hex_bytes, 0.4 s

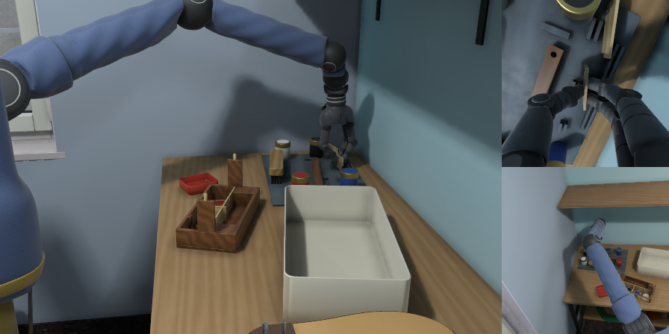R 280 569 1647, 8 100 3, 94 -9 32, 0, tips 0 -11 176, 15 10 178, -15 10 177. Base. Camera 616, 0 34 94, 100 1 0

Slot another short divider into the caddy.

7EA7AE6728037F7863FFF8008317DC8007D67EA8007D67EA800800800
